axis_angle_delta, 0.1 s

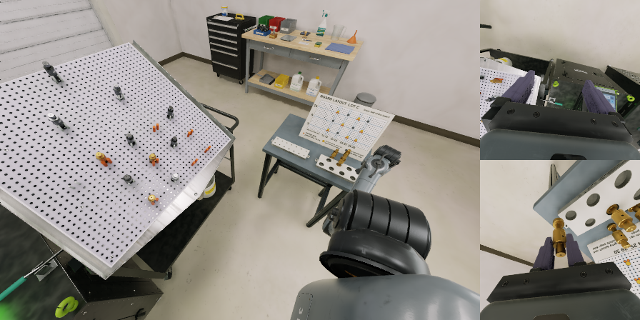R -144 -783 912, -18 -30 -94, 85 -53 0, 26. L 383 261 1338, 0 0 -100, 0 100 0, 94. Base. Head -60 52. Camera 198 -64 1611, 31 -53 -79, -86 -51 0

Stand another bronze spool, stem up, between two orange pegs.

right position: 4.6 -0.5 2.2; rotation: -0.22 -0.01 0.98 5.1; gripper: 0.0
left position: 0.0 0.0 0.0
base: 0.0 0.0 0.0
head: 0.1 0.0
